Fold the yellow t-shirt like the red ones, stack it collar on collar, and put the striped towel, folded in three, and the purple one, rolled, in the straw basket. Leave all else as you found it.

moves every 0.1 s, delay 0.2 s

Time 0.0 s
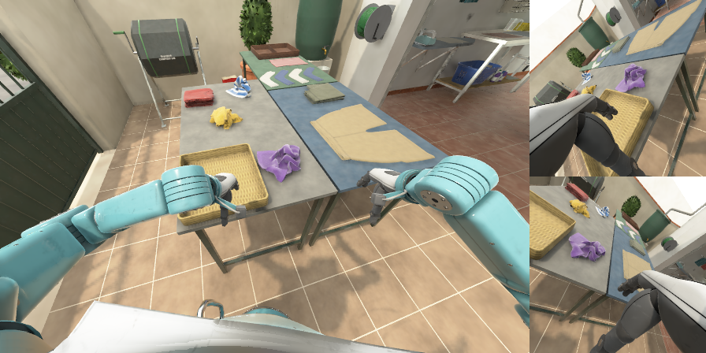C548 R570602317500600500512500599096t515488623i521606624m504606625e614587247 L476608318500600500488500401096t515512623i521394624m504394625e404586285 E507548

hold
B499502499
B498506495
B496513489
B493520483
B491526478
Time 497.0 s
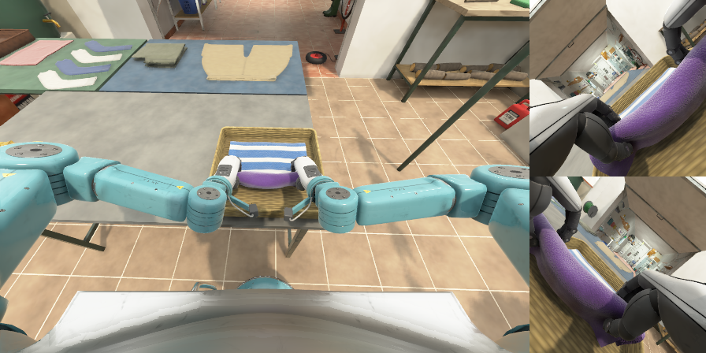C556 R525614323495593537488463592024t515526624i522565625m505565625e603568283 L479613324502593537497537407027t515475625i521433626m505434625e405563291 E500556

hold
R500502500 L500502500
R500505499 L500505499
R500506498 L500506498
R500506498 L500506497
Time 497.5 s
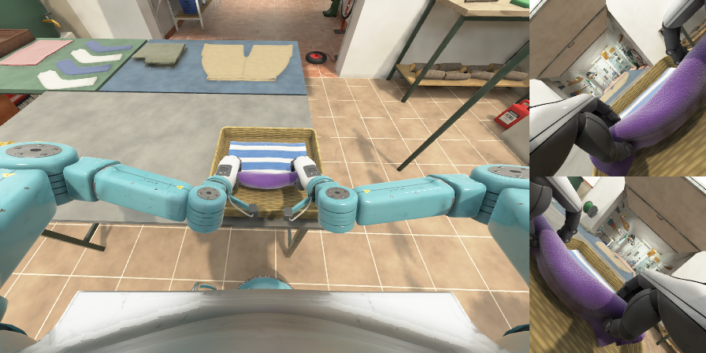C556 R524614323495593537488463592024t515526624i522565625m505565625e603568283 L479614324502593537497537407027t515475625i521433626m505434625e405564291 E500556

R500506497 L500506497
R500507496 L500507496
R500506495 L500507495
R500506494 L500506495
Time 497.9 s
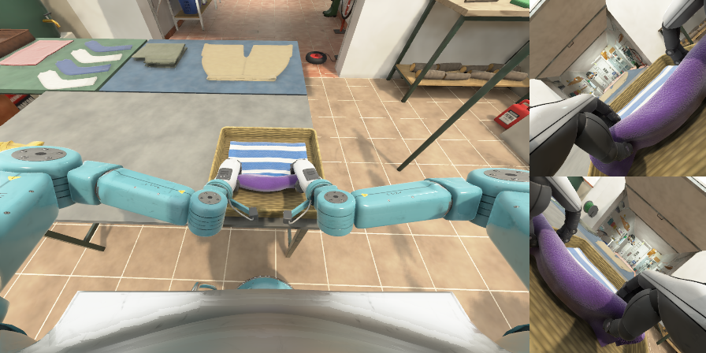C556 R524616322495593537488463592024t515526624i522565625m505565625e603570283 L479616323502593537497537407027t515475625i521433626m505434625e406565291 E500556

R500507494 L500506495
R500507495 L500507494
R500507495499500500500 L500507495499500501500
R500506496498500500500 L500506496498500501500
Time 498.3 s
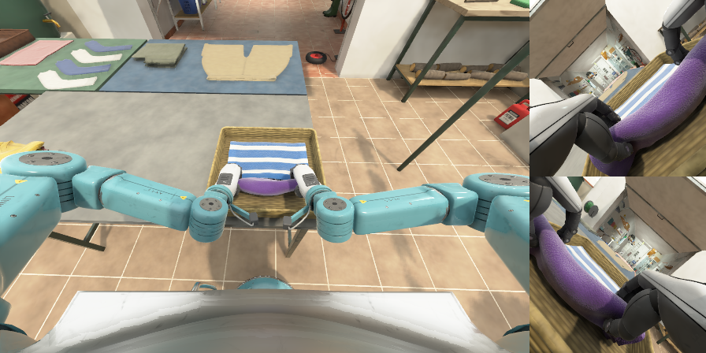C556 R524619320495593537488463592024t515526624i522565625m505565625e603572281 L479619321502593537497537407027t515475625i521433626m505434625e406567290 E500556

R500506497497500500500 L500506497497500500500
R500506498497500499500 L500506498497500500500
R500506498497500499500 L499506499497500500500e500498501
R500505499497500500500 L500505499497500500500
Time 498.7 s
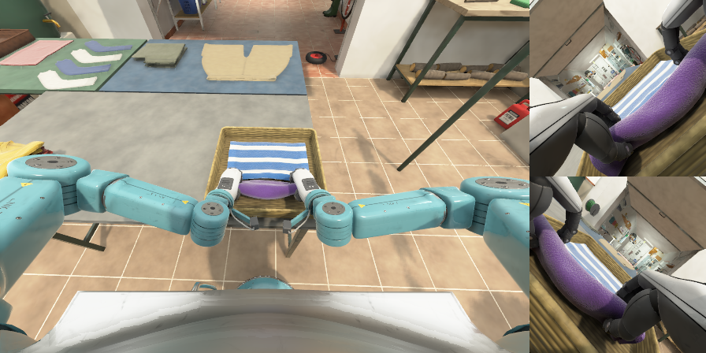C556 R524622318495594534487465593024t515526624i522565625m505565625e603573281 L479622319501594535496535406027t515475625i521433626m505434625e406569289 E500556

R500503500498500500500 L500503499
L500501499499500500500
hold
hold
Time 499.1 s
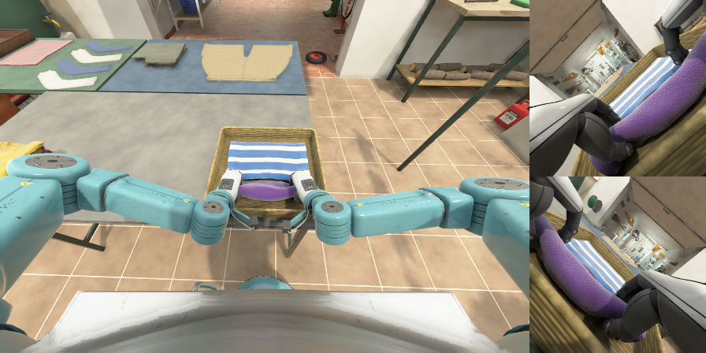C556 R524624318496595531487469594024t515526624i522565625m505565625e602574281 L479624318501595532496532405026t515475625i521433626m505434625e406569289 E500556

hold
R500500500499500500500t500500501i499500500 L500500501499500500500m500500501
R500500500497500500500t500493502i500508502m499508502e499495504 L500500501498500500500t500506501i500493501m499492502
R500500501496500499500t500479501i500523502m499521502 L500500501496500500500t500520502i500478502m499479502
R500500501496500499500t500471499i500531500m500526501 L500499501496500500500t500529500i500470500m500470500
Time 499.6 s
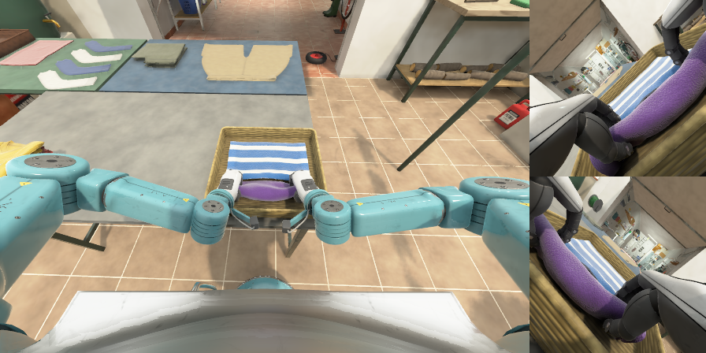C556 R524624318496595530487470594025t515525625i521566625m504565625e602573281 L479624318501595530496530405027t515475625i521433626m505433625e406569289 E500556

R500499502496500499500i500527498m500527499 L500498502495500500500t500525499i500475499m500476499
R500498502495500500500i500515498 L500498501495500500500m500485498
R500498501495500500500t500494499i500505499 L500499502495500500500i500495499m500494499
R500498501495500499500m500502499 L500499501495500500500
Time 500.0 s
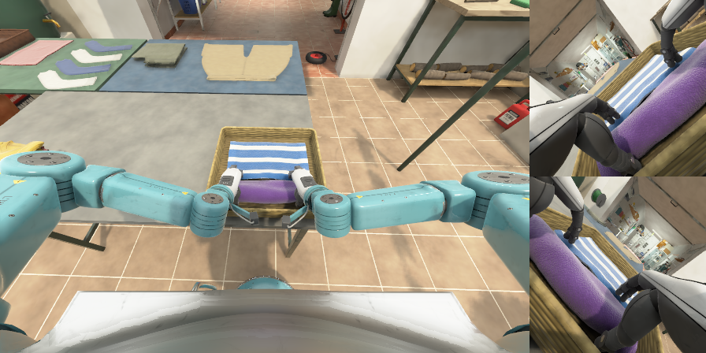C556 R524624318497597524487476596083t515498625i521597626m504594626e602571283 L479623319501597524496524403083t515502625i521403626m504404626e406567290 E500556

R500498502495500499500 L500499501496500500500
R500498502496500499500 L500498502496500500500
R500499501497500500500 L500498502496500500500
R500498501497500500500 L500498501497500501500
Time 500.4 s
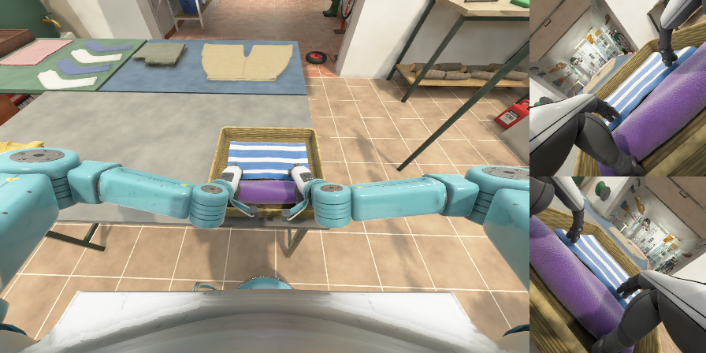C556 R524623318498599517487483598090t515494624i521600625m504599625e602569284 L479623319501598517496518402090t515506625i521401626m504401625e405566290 E500556

R500498501497500500500 L500498501498500501500
R500498501498500499500 L500497501498500500500
R500497501498500499500 L500497501497500500500
R500496501498500500500 L500496500
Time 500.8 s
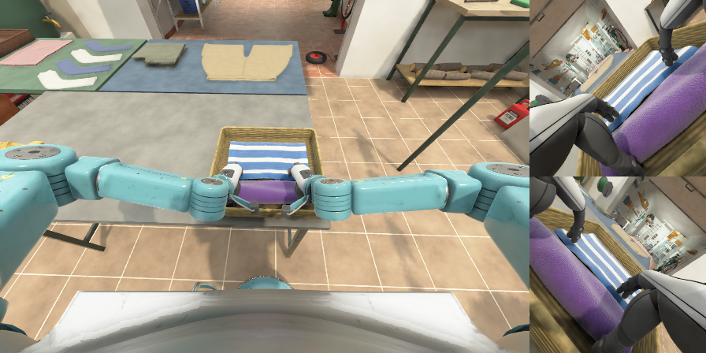C556 R524622318498599513487487598090t515494624i521600625m504599625e602568284 L479622319500599513496513401090t515506625i521401626m504401625e405564291 E500556

R500496501497500500500 L501496500498500500500
R500495500 L501495500498500500500
R500494500 L500494501e499492503
R500493500 L500493500499500500500
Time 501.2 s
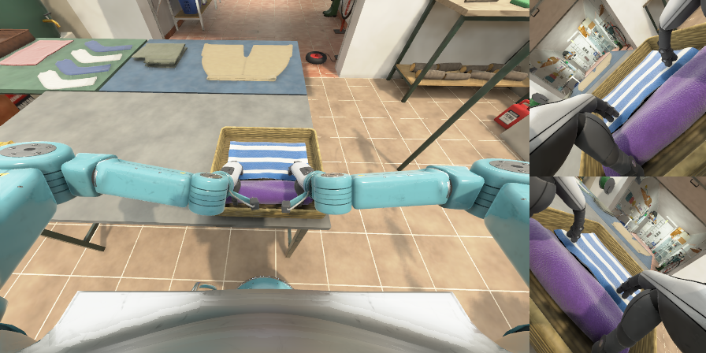C556 R524621319499600509486491599090t515494624i521600625m504599625e602567285 L479621319500600510496510401090t515506625i521401626m504401625e405563291 E500556

R500492500 L500492500
R500490500 L500490500
R500489500 L499489500
R500488500 L500488500
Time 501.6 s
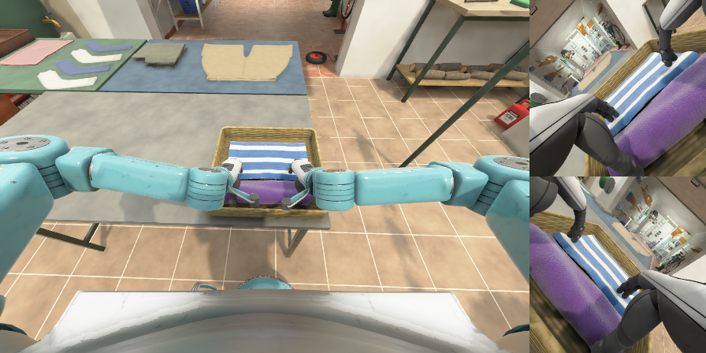C556 R524617319499600509486491599090t515494624i521600625m504599625e602566286 L479617319500600509496509400090t515506625i521401626m504401625e405560292 E500556

R500488500e500491504 L500488500
R500488500 L500488500
R500490500 L500490500
R500492500 L500492500
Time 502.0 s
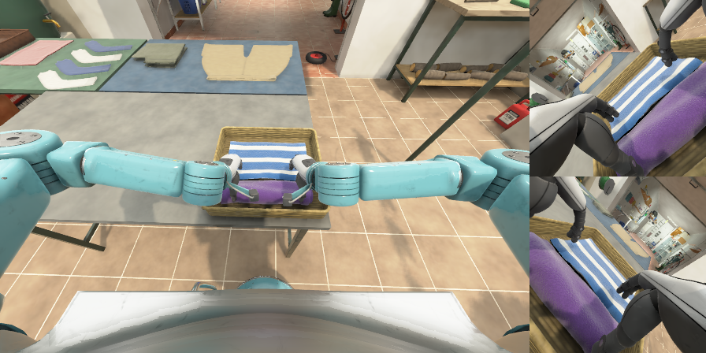C556 R524612318499600509486491599090t515494624i521600625m504599625e602563287 L479612319500600509496509400090t515506625i521401626m504401625e404558293 E500556

R500496500
hold
hold
R504492502498501500500t500499500i500501500m500502500 L495492500499501500500t500504499i500496500m500496500
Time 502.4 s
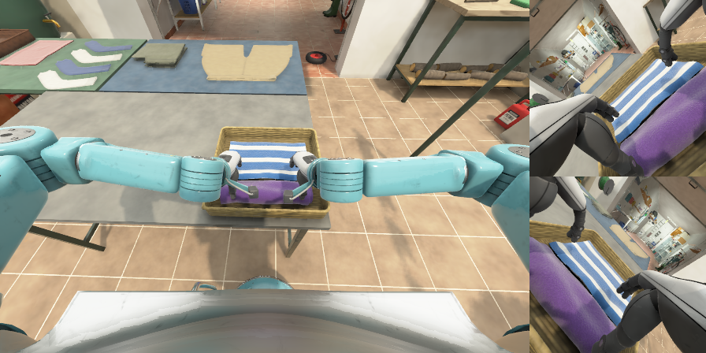C556 R524610319499600509486491599090t515494624i521600625m504599625e602561288 L479610319500600509496509400090t515506625i521401626m504401625e404557293 E500556

R509484503496501500500t501494499i500506499m500507500 L489484500497502500500t500507499i500493499m500493500
R512479504495501499500m500507500 L485479500496503500500
R514480503495501499500 L482479500495503500500e479479491
R518481503495500499500t500498500 L479481500494503500500
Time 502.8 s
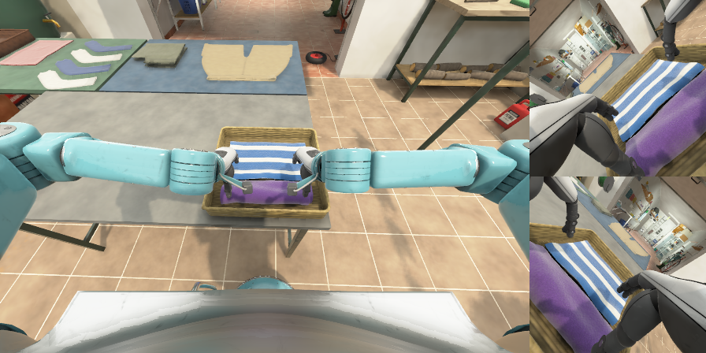C556 R527605319499600505487495599096t515491624i521604625m504603625e604559287 L476605319500600506494506400096t515510624i521395625m504396626e401554292 E500556

R522483502494500499500 L476483500494503501500
R526484500494499499500 L472484499494503501500
R530486499494498499500 L469486498494503501500
R534488498494497499500e527482475 L467488497493503501500
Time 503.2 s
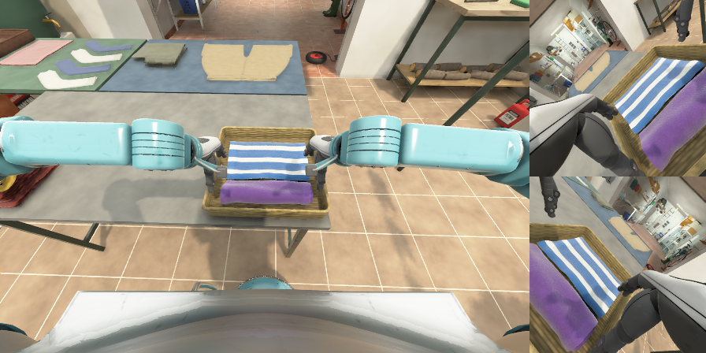C556 R535597320500600497488503599096t515487623i521606624m504606625e610552285 L466597319500600498490498401096t515512623i521396625m504394626e392546287 E500556

R536489498494496499500 L466489497493503501500
R536491497494496499500 L466491497494503501500
R534493497494496499500 L466493496495503501500
R532494496494497499500 L467494495495503501500
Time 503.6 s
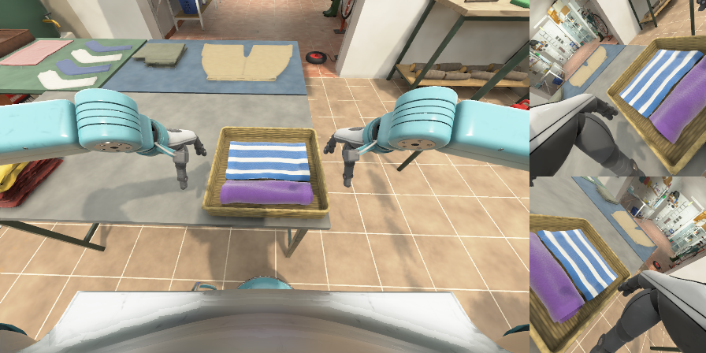C556 R549592319502599489483511598096t515488623i521606624m504606625e620546275 L452592317498599488485488402096t515512623i521396625m504394626e381541276 E500556

R531495495495497499500 L469495494495503501500
R529496494496497499500 L471497493495503501500
R528497494496497499500 L473497493496503501500
R525498494496498499500 L476498493496502501500
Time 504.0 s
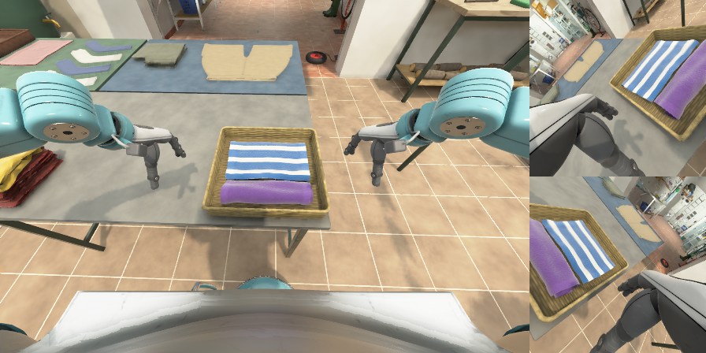C556 R563590317504598482478519596096t515488623i521606624m504606625e628542263 L438590315496598481481481404096t515512623i521396625m504394626e373539264 E500556

R521499494497498499500 L479499494497502501500
R512500496498499499500 L488500497
R504500499 L496500499
hold
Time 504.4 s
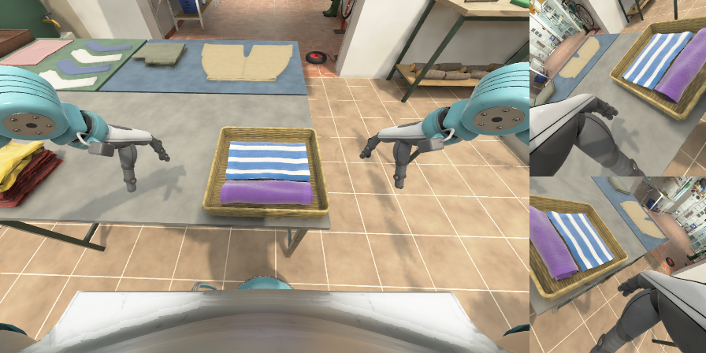C556 R573589314506597477475524594096t515488623i521606624m504606625e632540255 L429589312495597477478476405096t515512623i521396625m504394626e369538254 E500556

hold
hold
hold
L500500500
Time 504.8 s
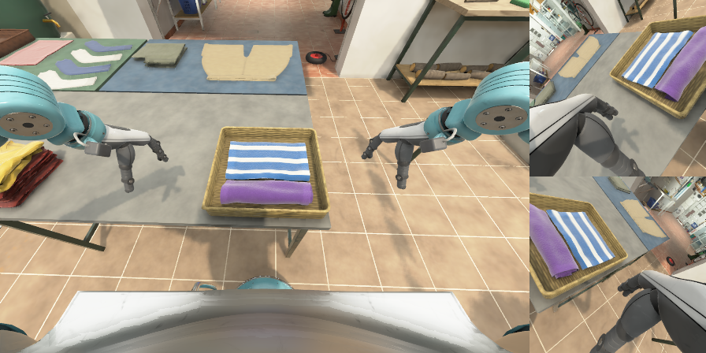C556 R573589314506597476475524594096t515488623i521606624m504606625e632540254 L429589312495597477478476405096t515512623i521396625m504394626e368538254 E500556

hold
hold
hold
hold
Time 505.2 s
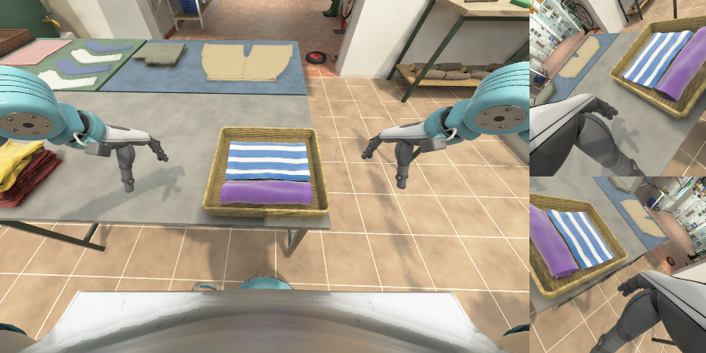C556 R573589314506597476475524594096t515488623i521606624m504606625e632540254 L429589312495597477478476405096t515512623i521396625m504394626e368538254 E500556

hold
hold
hold
hold
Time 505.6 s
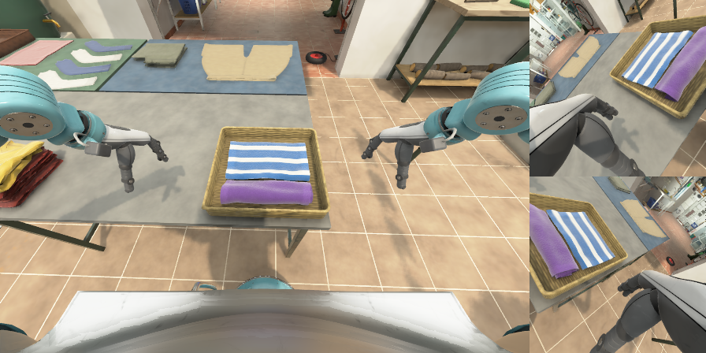C556 R573589314506597476475524594096t515488623i521606624m504606625e632540254 L429589312495597477478476405096t515512623i521396625m504394626e368538254 E500556

done
